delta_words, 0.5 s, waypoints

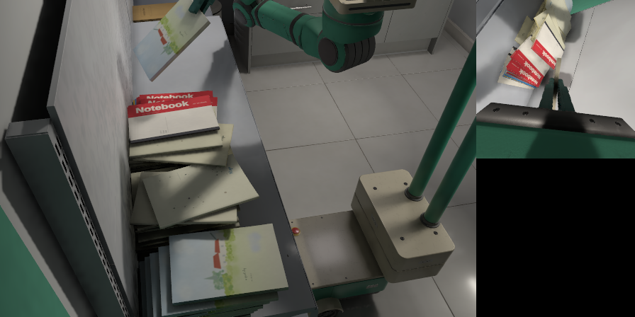R -98 509 1006, -50 58 -64, -52 -79 -32, 10. Camera 802, 1 72 70, 100 -1 0

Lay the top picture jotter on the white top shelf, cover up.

R left 16 down 95 away 138 tipnear 4 ccw 2 tipleft 4 close 5
